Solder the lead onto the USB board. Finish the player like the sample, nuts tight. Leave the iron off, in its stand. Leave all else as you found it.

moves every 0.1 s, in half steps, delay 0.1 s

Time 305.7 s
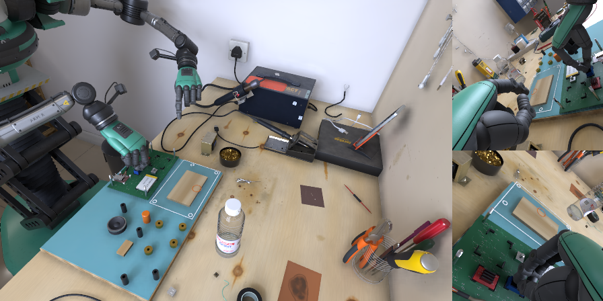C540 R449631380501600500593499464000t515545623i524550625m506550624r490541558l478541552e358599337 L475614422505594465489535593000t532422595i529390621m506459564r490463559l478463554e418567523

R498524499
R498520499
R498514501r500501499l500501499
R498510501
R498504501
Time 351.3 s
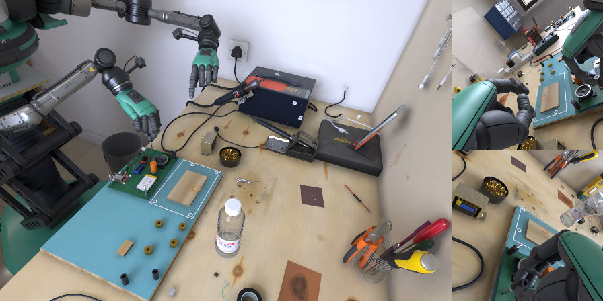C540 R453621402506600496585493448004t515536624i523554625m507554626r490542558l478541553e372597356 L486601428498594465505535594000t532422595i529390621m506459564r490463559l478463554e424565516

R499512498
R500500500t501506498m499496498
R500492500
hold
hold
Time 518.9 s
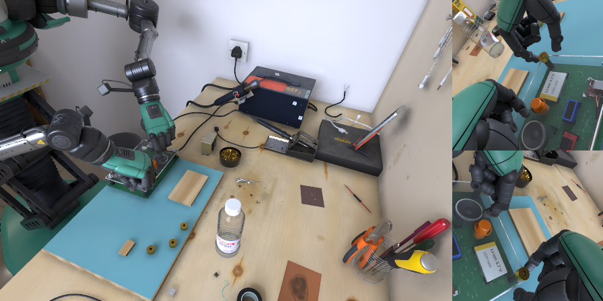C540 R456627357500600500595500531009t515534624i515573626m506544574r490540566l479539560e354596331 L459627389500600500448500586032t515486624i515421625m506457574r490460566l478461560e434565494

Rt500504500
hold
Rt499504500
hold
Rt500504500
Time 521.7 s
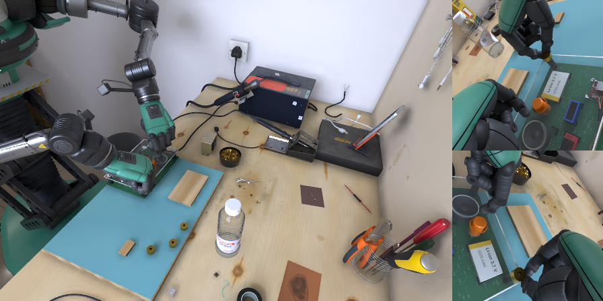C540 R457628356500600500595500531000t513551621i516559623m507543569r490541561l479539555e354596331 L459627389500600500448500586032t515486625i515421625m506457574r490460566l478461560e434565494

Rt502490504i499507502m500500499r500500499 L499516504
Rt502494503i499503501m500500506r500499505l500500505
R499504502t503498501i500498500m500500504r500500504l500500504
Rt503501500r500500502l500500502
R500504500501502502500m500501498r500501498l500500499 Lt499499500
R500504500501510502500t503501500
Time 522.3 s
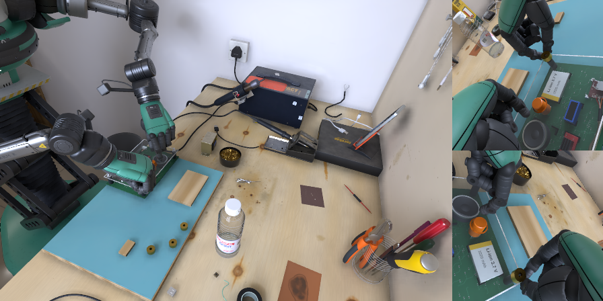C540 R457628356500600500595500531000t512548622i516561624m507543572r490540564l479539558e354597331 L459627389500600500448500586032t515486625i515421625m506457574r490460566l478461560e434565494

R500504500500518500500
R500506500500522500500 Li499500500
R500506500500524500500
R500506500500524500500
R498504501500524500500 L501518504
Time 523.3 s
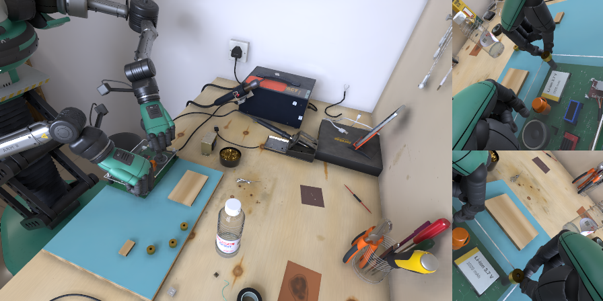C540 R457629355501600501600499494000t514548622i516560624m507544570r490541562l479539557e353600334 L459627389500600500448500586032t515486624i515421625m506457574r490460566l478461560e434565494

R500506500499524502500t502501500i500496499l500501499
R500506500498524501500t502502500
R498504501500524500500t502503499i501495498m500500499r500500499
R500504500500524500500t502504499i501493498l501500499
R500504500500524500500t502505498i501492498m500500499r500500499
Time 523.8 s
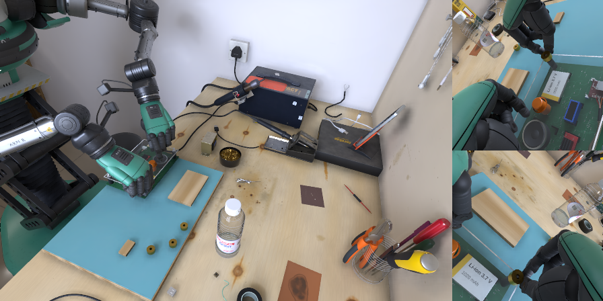C540 R457629355501600501597500475000t514549622i516560624m507544570r490541562l478540556e354602337 L459627389500600500448500586032t515486624i515421625m506457574r490460566l478461560e434565494

R500506500500524500500t502506497i501491497m500500499r500500499
R500506500501522502500t501494502i499503501m499500505r500499505l500499504
R500504500501522502500t502504499i501493498m499500504r500499503l500499503
R500502500498524501500t503514493i503483493m499500500r500501500l500501500
R500502500498524501500t504522489i504476489m500500497r500500497l501500497 Lt499498500
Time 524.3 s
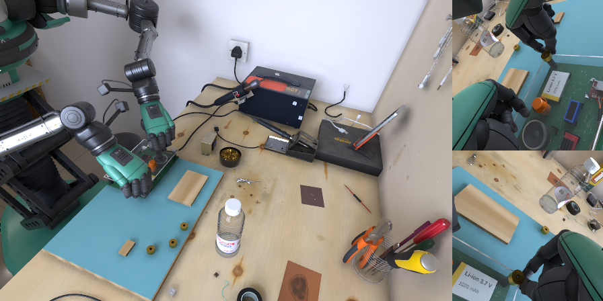C540 R456630355500600501590500456000t514548622i516559624m506544573r490540564l479539558e355603341 L459627389500600500448500586032t515486624i515421625m506457574r490460566l478461560e434565494

R502504499500522500500i504478490r500500497l501501497
R502504499500522500500m501500497r500500497l500500498 Li500501501
R501504502500520500500t501493503i496504501m500500504r500500504l500499504
R501504502500512500500t502502499i498494498m500500503r500500504l500499503
R502500499500494500500t503514493i501483493m500500501r500500501l500500501
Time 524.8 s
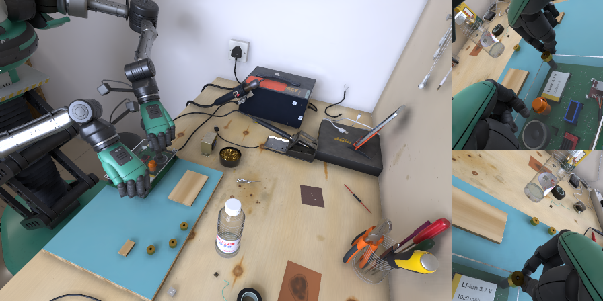C540 R456630355501600501579500439000t514548623i517559625m506543571r490540563l479539557e357604344 L459627389500600500448501586032t515486624i515421626m506457574r490460566l478461560e434565494

Rt504522489i504476489m500500497r500500497l501500497
Rt505521489m500500497l501501497
Rm500500497r500500497 Li500500499
Rm500500497r500500497l500500498
Rt502482503i498505501m500500505r500500505l500499504
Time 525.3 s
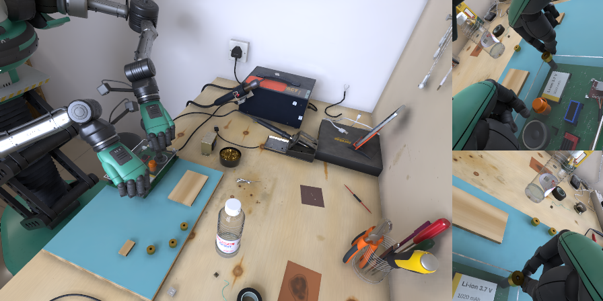C540 R456630355501600501582500442000t513550621i518557624m506544569r490540561l479540555e357604343 L459627389500600499448501586032t515486624i515421626m506457574r490460566l478461560e434565494

Rt502476503i498510501m500500503
Rt501473502i497516501r499501504l500500504
Rt502471501i498518501m500500502r499500502 Li500499500
Rt503468499i499518500m500500502r500500501l500500501
Rt505470499i500513500m500500502
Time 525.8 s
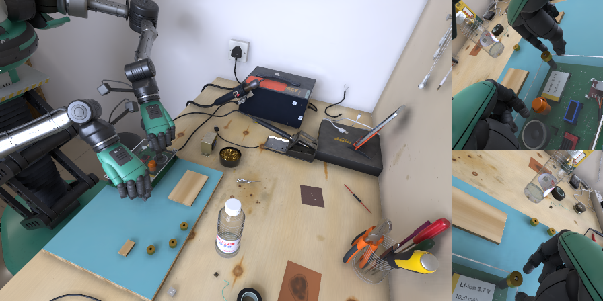C540 R456630354501600500582499442022t511522624i515575626m506543572r490540566l479539559e357604343 L459628389500600500448500586032t515486624i515421625m506457574r490460566l478461560e434565494

Rt507475498m500500501
Rt509483498m500500501 Lt499497501i500499501
Rt511489499
Rt513492500
Rt514495500 Li500498500
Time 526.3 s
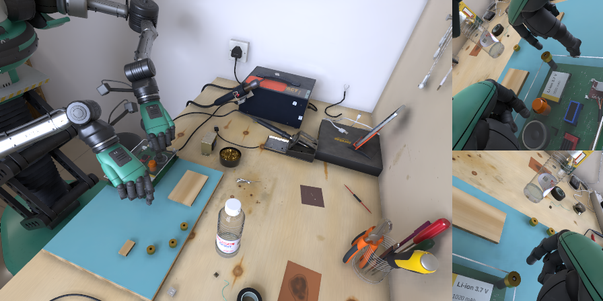C540 R456630354501600500582499443048t510501623i515585625m506544574r490540566l479539560e356604343 L459627389500600500448500586032t514486625i515421626m506457574r490460566l478461560e434565494

Rt514496500 L501518504t500497500
Rt515497499 L501516504
Rt515498499
R503502512502490499500t515499499 Lt501496499
R505500517502466499500t512500500
R503500520500446500500t510500500
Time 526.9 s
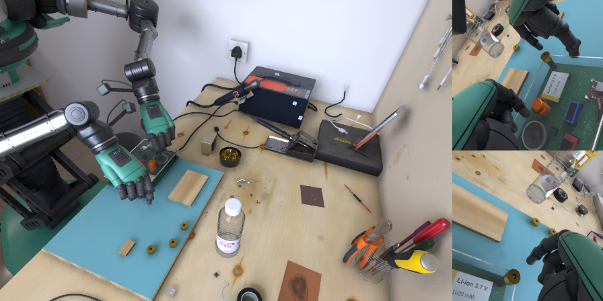C540 R456630354501600501588500452045t513504623i515585625m506544574r490540566l479539560e355604341 L459627389500600500448500586033t514486624i515420626m506457574r490460566l478461560e434565494

R501500496500516500500t509500500
R501502489500540500500t507500500
Rt505501500
Rt505502500 L501516504t501496500i499501500
Rt504503500 Lt501496500
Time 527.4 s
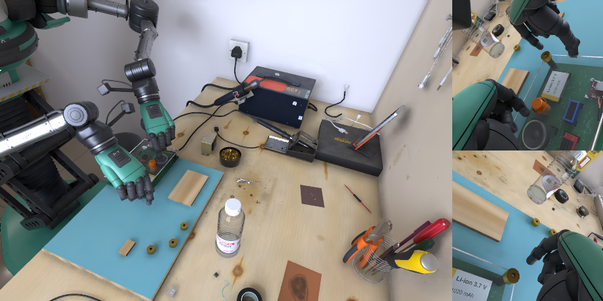C540 R455630353500600500585500447044t514505623i515585625m506544574r490540566l479539560e355604342 L459627390500600500448500586033t514486624i515419626m506457574r490460566l478461560e434565494

R504500505500508500500t504503500
R504500505500524500500t506503500
R505500503500536500500t506503500 Li501502499
R505502503500542500500t506503501e524494520 Lt502496501
R505502505499544498500t508503501e528486511
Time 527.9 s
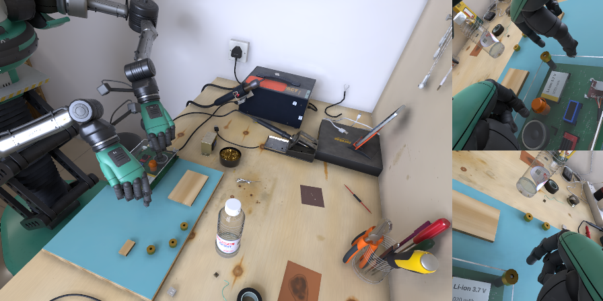C540 R455630353500600500572500431040t510509623i515585625m506544574r490540566l479539560e358604345 L459628390500600500448500586031t514486624i515422625m506457574r490460566l478461560e434565494

R506500507499544498500 Li500499501
R507502509500536500500t510501501 Li500499501
R505502509500522500500 Lt503496500
R505502509 L499518502t504496500
Rt510495501
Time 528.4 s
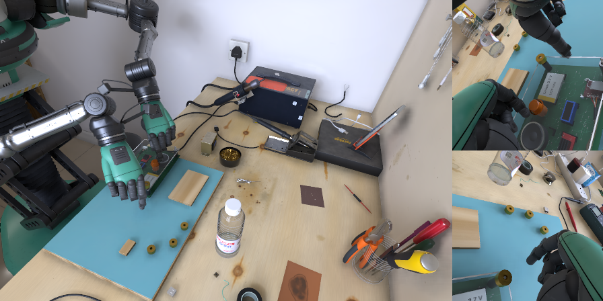C540 R455630353501600500554499416033t509516623i515585625m506544574r490540566l479539560e362602348 L459627390500600500448500586032t513486625i515421626m506457574r490460566l478461560e434565494

Rt510493501 Lt505496500
Rt508502501i500495500
R503502503t507503501
R501502502502500499500i500495500 Lt506496500
Rt506502501i500495500
R502504501t505502501i500495500
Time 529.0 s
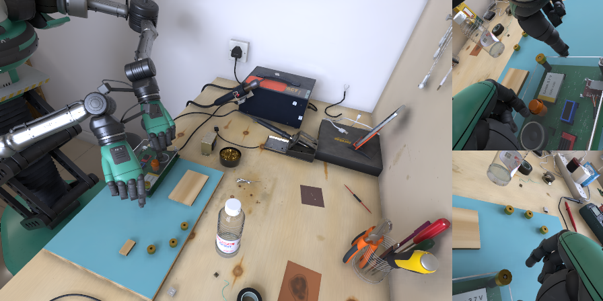C540 R455630353501600500555500416026t510521623i515580626m506544574r490540566l479539560e362602348 L459627390500600500449500586032t514485624i515420626m506457574r490460566l478461560e434565494

R502504499i500495500 Lt506497500
Rt504502501i500495500
Rt504503501i500495500
Rt503503501i500495500 Lt505497500
Rt503504500i500494500 Li499500500
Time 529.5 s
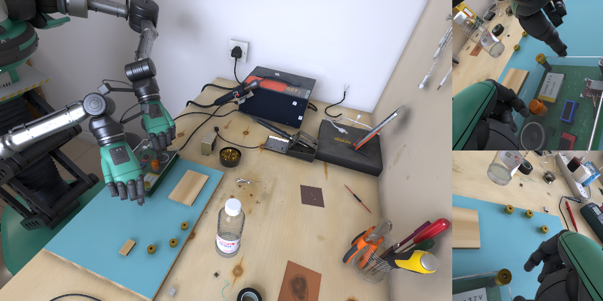C540 R455630353501600500554500416018t513525624i515573626m506544574r490540566l479539560e362602348 L459627390500600500449500586031t516485624i515421626m506457574r490460566l478461560e434565494

Rt502505500i500494500
Rt502505500i500494500 Lt502499500
Rt501504500i500494500 Lt501499500
Rt500504500i500494500 Lt500500501
Rt500504500i501494500 Lt499500501
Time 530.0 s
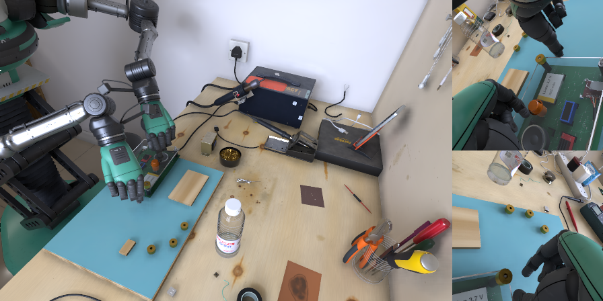C540 R455630353501600500554500416007t515532625i515564626m506544574r490540566l479539560e362602348 L459628390500600500448500586030t518484624i514421625m506457574r490460566l478461560e434565494

Rt500504500i501494500 Lt498500501
Rt500505500i501494500 Lt498501500i501500499
Rt499505500i500494500 Lt498501500i501500500
Rt499505500i500494500 Lt497502500
R502502499t500505500
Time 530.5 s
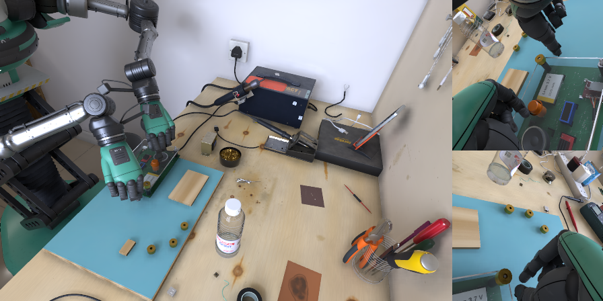C540 R455630353501600500554500416000t515539625i516554626m506544574r490540566l479539560e362602348 L459628389500600500448500586030t518484624i515421625m506457574r490460566l478461560e434565494

R502504499t501512496i502487495m500500499r500500499l500500499 Lt496502500
R502506499t504527487i506472486m500500497r500500497l500500498
R500506500t507541474i510458472l501500497 L501516504t496502500
R500506500t508545468i511455465m500500497r500500497 Lt495503500
Rt509544469i511455465m500500497r500500497l501501497 L501518504
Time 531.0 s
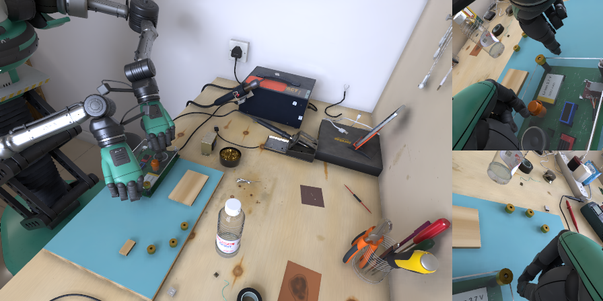C540 R455631353501600500554500416000t512544623i517551625m506544571r490540564l479539557e362603348 L459628389500600500448500586030t517485624i515421625m506457574r490460566l478461560e434565494

R502504499t511541471m500500497r500500497
R502506499t512530478i506474477m500500497r500500497l500500498 Lt494503501i500499500
Rt511524483i503486488m500500498r500500497l500500498
R503506503t511523484i502490491m500500498l500500498
Ri503489490r500501497l500501498 Lt494503500i500498500
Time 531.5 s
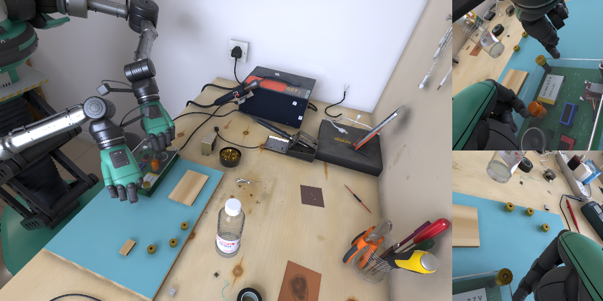C540 R455632353501600500554500416000t509560614i522523610m506548568r491540560l479539554e361603348 L459627389500600500448500585031t516485625i515422625m506457574r490460566l478461560e434565494

Rt510521486i503488489m500499499
R502506501l500501499
Rm500498499r499501499l500501499
Rt508519487m500498499 Li501498500
Rr499501499l500501499
Rm500498500r500502499 Lt494504499
R502502499t509518488i503489490m500498500r500501500 Lt493504499
Rt506509494i500498498r500500501l500499501
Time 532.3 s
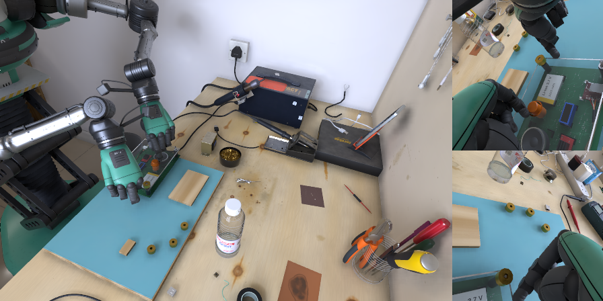C540 R455631353501600501554500416000t512564613i522524611m506551569r490543556l478542551e361603348 L459628389500600500448500585032t515485624i515421625m506457574r490460566l478461560e434565494

Rt501488505i496521510m501496503r500499504l501498505 Lt494504500
Rt503467511i494537514m501494505r500498508
Rt503465511i493543514m500495503r500499505l501499507
Ri495533509m500497502l500499504 Lt498502501i500499501
Ri497521505m500498501r500500502 Lt499501501
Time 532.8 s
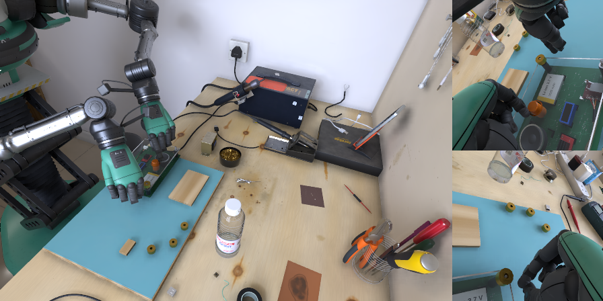C540 R455632353501600500554500416006t513532624i516562625m506545573r490541563l479539558e361603348 L459628389500600500448500585034t511488624i515421625m506457574r490460566l478461560e434565494

Ri499504501l500500501 Lt500501501
Rr500500502 Lt501501500i500498500
Rr500500502 Lt502500501
hold
Rr500499501 Lt503499501
Lt503499500
L499518504
Lt504499500
R502500499 Li500500499
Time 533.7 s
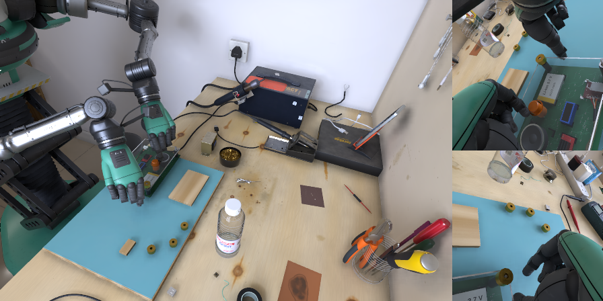C540 R455632353501600500554500416013t514527625i515566626m506544574r490540566l478539559e361603348 L459627390500600500448500586034t513487625i515419626m506457574r490460566l478461560e434565494

Lt505499500
Lt505498500
Li500501500
L496516501
Lt505498500
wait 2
R499496498500486500500t501497500i500503500 Lt506497501i500501501
R499490498500472500500
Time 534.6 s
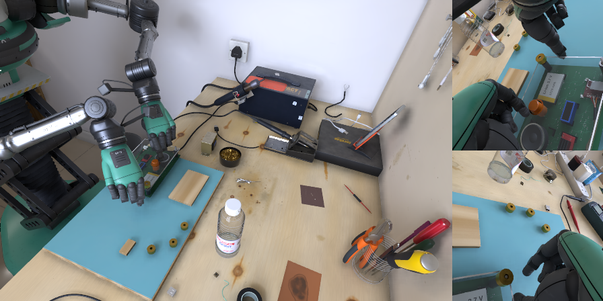C540 R455631353501600500555500416013t514527625i515567626m506544574r490540566l478539559e361603347 L459628390500600500449500586034t514487624i515420625m506457574r490460566l478461560e434565494

R499486496500464500500 Lt506496501
R501484496501462502500 Li500501500
R501484496501460502500
R503484495500460500500
R501486496500462500500 Lt502497500
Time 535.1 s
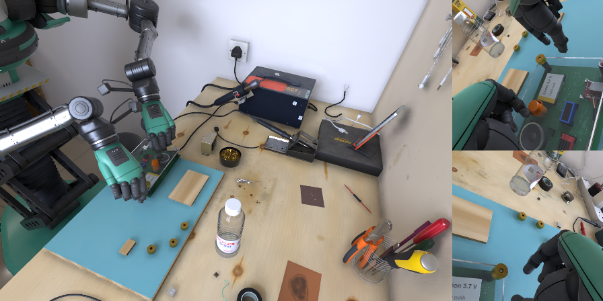C540 R455628352500600500579500438017t515524625i515569626m506544574r490540566l478539559e356602340 L459627390500600500448500586032t518486625i515421626m506457574r490460566l478461560e434565494

R501484496500462500500 Lt501497500
R501484496500460500500
R501484496501460502500 Lt500498500
R501488498502462501500
R502488499502462499500 Lt499498500
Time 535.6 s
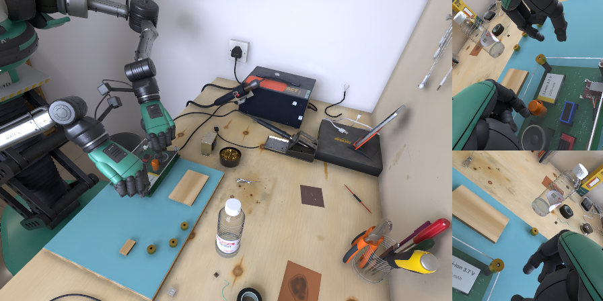C540 R455623351500600500595500469017t515524625i515569626m506544574r490540566l478539559e354600334 L459627390500600500448500586032t518485625i515421626m506457574r490460566l478461560e434565494

R503494503500462500500
R506496507500460500500e499484482 Lt498498499i500501499
R509502510501460502500
R511502509500462500500 Lt498498500
R510504514502462499500
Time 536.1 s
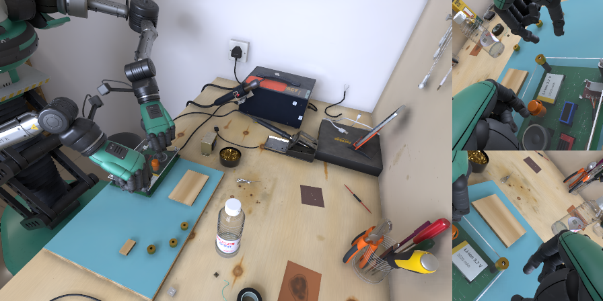C540 R456622352500600500600500499017t515524625i515569626m506544574r490540566l478539559e353597331 L459628390500600500448500586032t517486624i515421625m506457574r490460566l478461560e434565494

R510502514502460499500 Lt498498500
R510502512501460502500 Lt497498500
R510502514500462500500 Li501501501
R510502514500462500500 Lt497498501
R508502514500460500500
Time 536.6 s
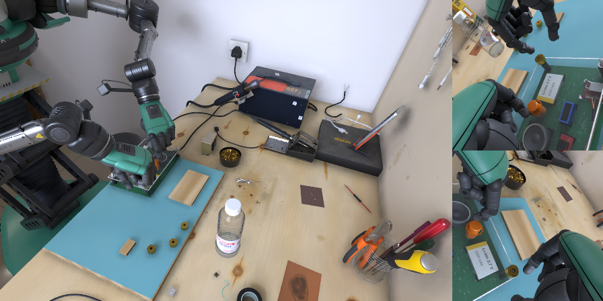C540 R458623356500600500594500533017t515524625i515569626m506544574r490540566l478539559e356594330 L459628390500600500448500586031t516485624i515421625m506457574r490460566l478461560e434565494

R510502512500460500500
R510502512502462499500 Lt496499500
R510502512501464502500
R509502510501468502500 L501518504
R506500507500480500500 Lt496499500
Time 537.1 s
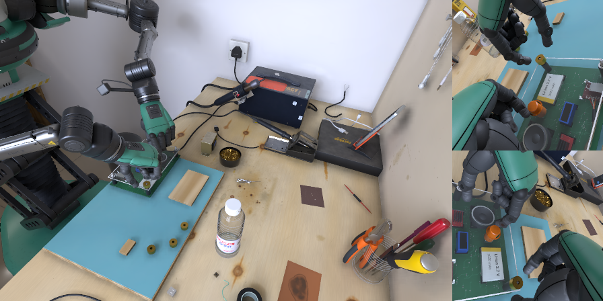C540 R460623360499600500576501565017t515524625i515569626m506544574r490540566l478539559e363590333 L459627389500600500448500585031t516485625i515421626m506457574r490460566l478461560e434565494

R502502501500492500500
Lt495499500i501500500
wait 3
Li500500499
R504502499 Lt494500500
Li500499500
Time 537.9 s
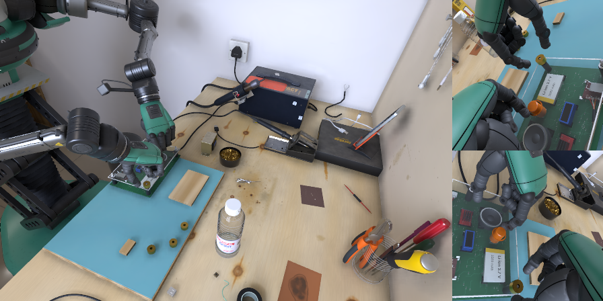C540 R460623360500600500572500570017t515524625i515569626m506544574r490540566l478539559e364590333 L459627389500600500448500585031t516485625i515421625m506457574r490460566l478461560e434565494

hold
Lt494500499
hold
R502504499t500502500i500498500 L501514504
R502508499 L501508504
R501512502 L499504502t497500500
R501512502 L499498502
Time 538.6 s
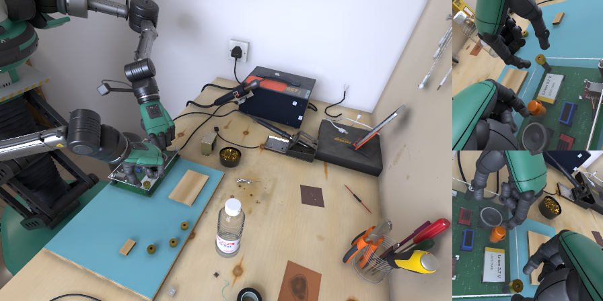C540 R461624360499600500572501570015t515526625i515568626m506544574r490540566l478539559e364590333 L459628390500600500448500585031t512485624i515420625m506457574r490460566l478461560e434565494

R501512502 L499496504500500500500t499501501
R500510500 L502498508500498500500t501501501i500501500
R498508501 L503500512502496501500t504500501
L506502515502494501500t504500500
L505500511
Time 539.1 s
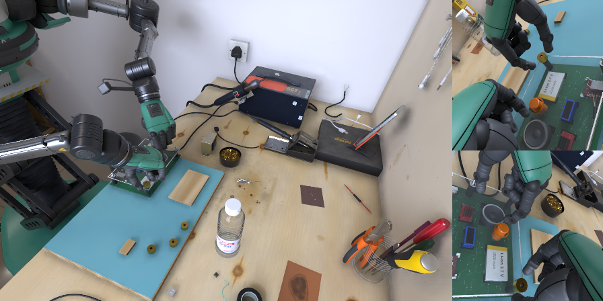C540 R461627360499600500572500570015t515526625i515568626m506544574r490540566l478539559e363591333 L459627391499600501447499585032t513486625i515421625m506457574r490460566l478461560e434564495

L504500505
L501500502
hold
R500500500
hold
hold
R498500501
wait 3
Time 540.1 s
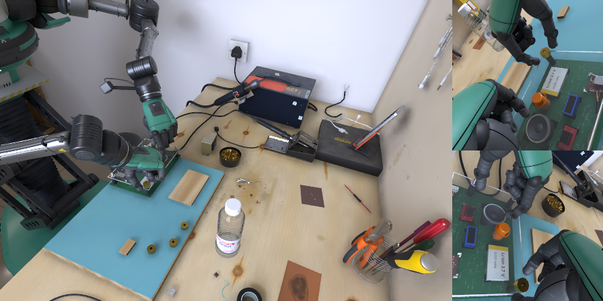C540 R460627360499600500572500570014t515526625i515568626m506544574r490540566l478539559e363591333 L460627393499600501445499584032t515486624i515421625m506457574r490460566l478461560e434564496

L500502500
L500508500
L500514500
L498516501i500499500
L499518502
L499518502502500501500t501499500
R502500499
Li500498501
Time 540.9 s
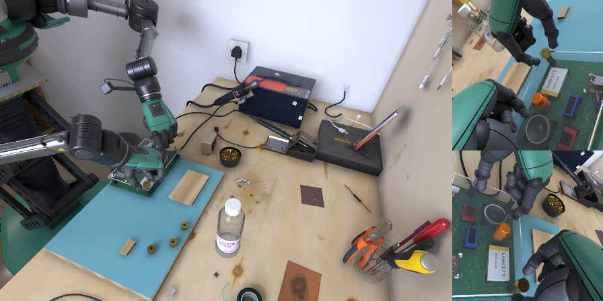C540 R460627361500600500572500570014t515526625i515568626m506544574r490540566l478539559e363591333 L460627392500600500446500584032t514486624i515422625m506457574r490460566l478461560e434565496

L499516502
Rt500504499i500496499 L499518502
R504500499t500509498i501492498m500500498r500501498l501500499 Li501497501
Rt500505500i500495500m500500501r500501500l501500500 Lt502498501
Rt500498501m500500501
Ri500498501r500500501l500500501 L499518502
Ri500495500 Li501496500
Rt500499499i501495500 L498516501t502499500i500496500
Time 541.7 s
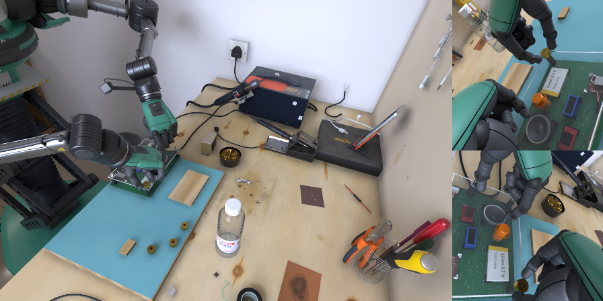C540 R460626361500600500572500570009t515528625i516561626m506544574r490541566l479539559e364591334 L460627392500600500445500584031t515486625i515422626m506457574r490460566l478461560e434565496

Ri501494500
Rt500512497i501491497m500500499r500500499l500500499
Rt502522494i503482492m500500497r500500497l500500497 Li500496500
Rt503530489i505474486 Lt502499499
Rm500500497r500500497l501500497
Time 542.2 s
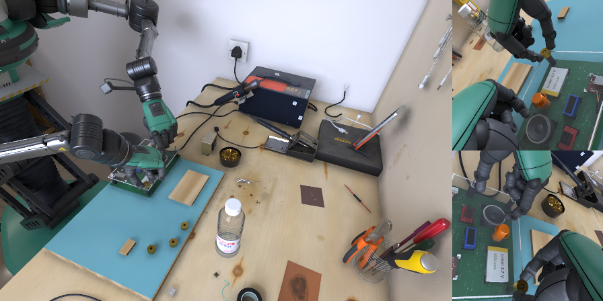C540 R460627361500600500572501570005t516531624i516557625m506544572r490540564l479539558e364591334 L460627392500600501446499584032t515486625i515421625m506457574r490460566l478461560e434565496

R501500498i505473487m500500497r500500497l501501498 Li500496500
Ri505474487m500500497r500500497l501501498
Rt501520493i503481491m500500497r500500497l500500498 Li500495501
Rt500512497i502488496m500500497r500500497l500500498
Rt500514496i503486495m500500497l500500498 Lt500500501
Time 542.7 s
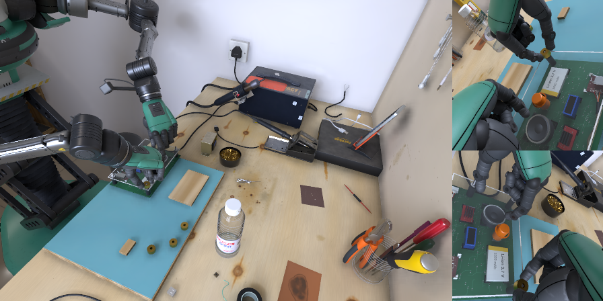C540 R460626360500600500572500569004t516531624i516558625m506544568r490540560l479540554e364591334 L460628392500600500445500584031t516485624i515421625m506457574r490460566l478461560e434565496

Rt500517495i503483493m500500497r500501497l500501498
Ri503482493m500500497 L501516502t499501501
R503502497l500501499 Lt499501500
Rt500518494m500501498r499501499l500501499
Rt500520493i503479491 Lt498501500
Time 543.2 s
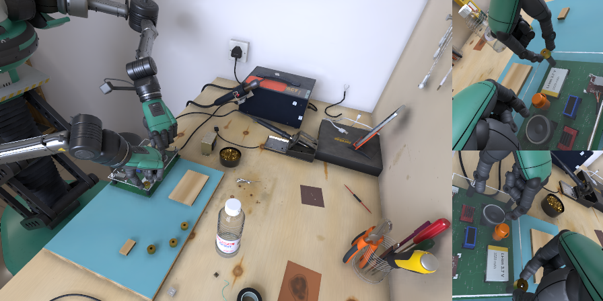C540 R461626360500600500572500569005t516531624i517558626m507544563r490541557l478541551e364591334 L460627392500600500445500584031t516485624i515421626m506457574r490460566l478461560e434565496

Rt501523491i503476489r499502499 Lt498502500
Rt501526490i502474487 Li501496500
R503502497500502500500t502527489i502474487
R503502497500516500500i503474487 Lt498502500
R505502495499530498500
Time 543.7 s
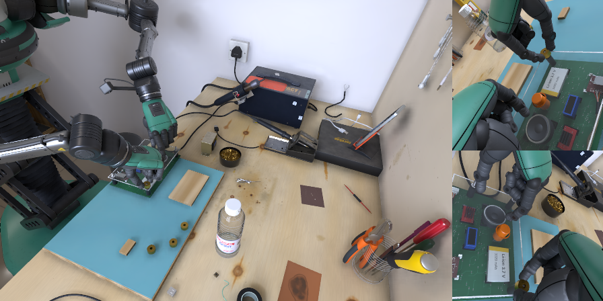C540 R460627361499600500574500567004t515532624i516556625m507545563r490543556l478542551e363591333 L460627392500600500445500584032t516485624i515420625m506457574r490460566l478461560e434565496

R505500495499538498500t504528489i505476488
R504500493500540500500
R504502493500542500500
R505502495500542500500 Li500497500
R503502495500542500500 L499516502i500497500
